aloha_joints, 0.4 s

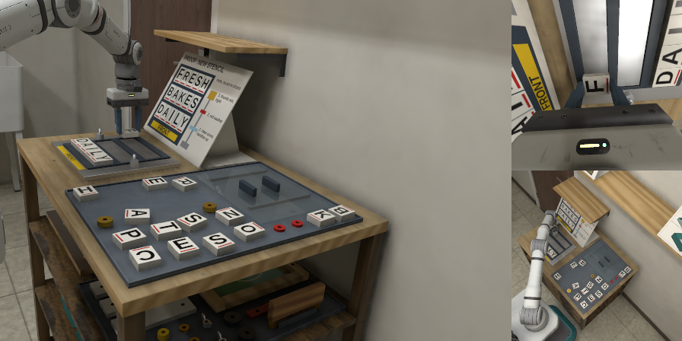R joints -42 69 47 0 64 133, 611 487 53, 0 0 -100, -100 3 0, 47. Torso joints 546. Base. Camera 72 -747 434, 61 71 -35, 78 -62 9
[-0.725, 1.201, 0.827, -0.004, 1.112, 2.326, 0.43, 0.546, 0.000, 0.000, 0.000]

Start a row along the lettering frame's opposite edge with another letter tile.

[-0.723, 1.228, 0.811, 0.002, 1.106, 2.322, 0.35, 0.546, 0.000, 0.000, 0.000]
